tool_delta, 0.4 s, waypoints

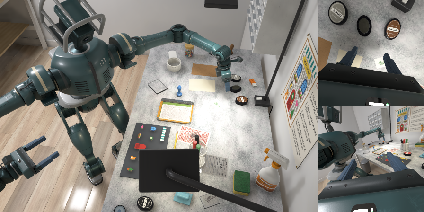R -429 847 584, 72 0 70, 70 0 -72, 90. L 346 1004 1090, 22 97 1, 3 0 -100, 76. Base. Camera 1086, -1 73 68, 100 2 0

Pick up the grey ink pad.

R500500500 L576459524504504483500
